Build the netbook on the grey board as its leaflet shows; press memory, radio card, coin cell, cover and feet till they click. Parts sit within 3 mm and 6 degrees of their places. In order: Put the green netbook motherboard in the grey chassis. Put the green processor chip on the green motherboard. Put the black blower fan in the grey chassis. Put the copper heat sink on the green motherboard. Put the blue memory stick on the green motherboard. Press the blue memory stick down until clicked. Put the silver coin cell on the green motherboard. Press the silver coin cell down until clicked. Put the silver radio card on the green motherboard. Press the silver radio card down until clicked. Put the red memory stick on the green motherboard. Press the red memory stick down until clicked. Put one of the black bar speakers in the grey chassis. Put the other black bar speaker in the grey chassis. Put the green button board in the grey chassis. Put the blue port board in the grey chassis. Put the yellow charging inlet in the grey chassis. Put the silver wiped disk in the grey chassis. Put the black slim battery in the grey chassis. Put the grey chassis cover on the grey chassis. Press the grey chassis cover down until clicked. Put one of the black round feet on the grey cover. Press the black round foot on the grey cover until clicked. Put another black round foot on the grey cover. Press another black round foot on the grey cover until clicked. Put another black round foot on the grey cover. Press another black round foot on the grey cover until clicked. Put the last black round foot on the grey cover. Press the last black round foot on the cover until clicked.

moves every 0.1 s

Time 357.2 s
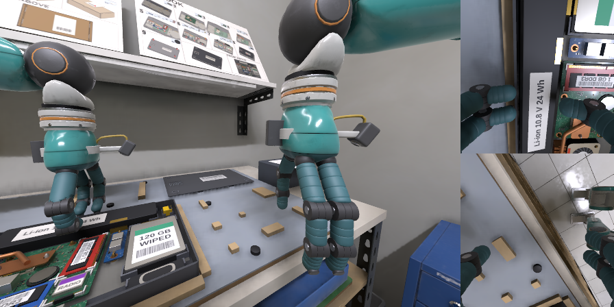C508 R523525297499600499500499400103t500439645i512559647m488559647e597452294 L441531309503600497547495412041t500530629i512472631m488472631e376469271 E500508

L500493500t500499500
L500491500
L500492500
L500495500
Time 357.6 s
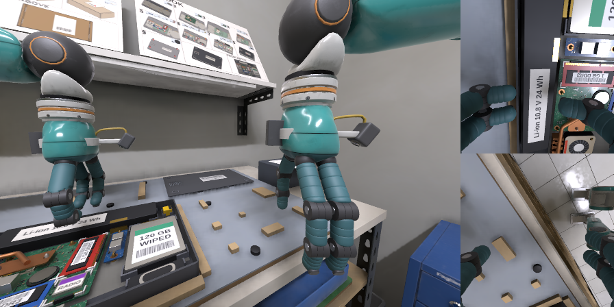C508 R523525297499600499500499400103t500439645i512559647m488559647e597452294 L441527309503600497547495412040t500529629i512472631m488472631e376468271 E500508

hold
hold
hold
L499493499t500506503i500492506m500492506
L497486496499500501500t500510511i500487515m500487515
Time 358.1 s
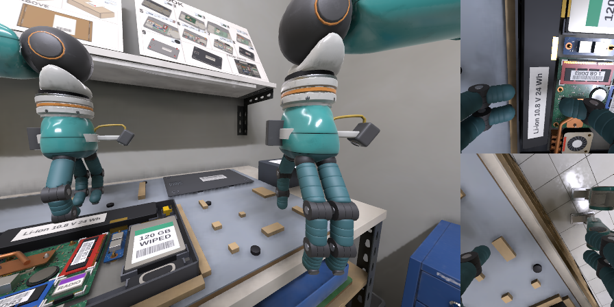C508 R523525297499600499500499400103t500439645i512559647m488559647e597452294 L441525309503600497547495412046t500531631i512468634m488468634e376467271 E500508

L489485486495501506500t500515516
L480489475490501511500t500511512i500493508
L474494470488501513500i500496504m500496504
L472498468487502514500i500498502
